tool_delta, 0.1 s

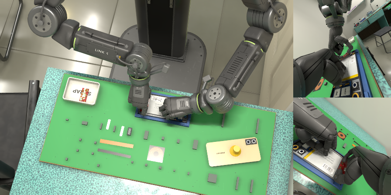R -42 1426 482, 15 98 11, -21 14 -97, 15, tips 14 20 91, 14 58 92, 5 38 53, -9 35 47, -18 35 43. L 17 1426 464, -39 92 6, 92 39 10, 0, tips 17 -37 67, 14 -44 106, 5 -36 63, -8 -34 55, -19 -33 50. Base. Camera 1462, -3 94 33, 100 3 0

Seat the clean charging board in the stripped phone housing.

R499501504500500500485t501507498i501493497m500500500r500500500l500500500 L499501504499500500500t500500500i500499500m500500500r500500500l500500501 B500500500
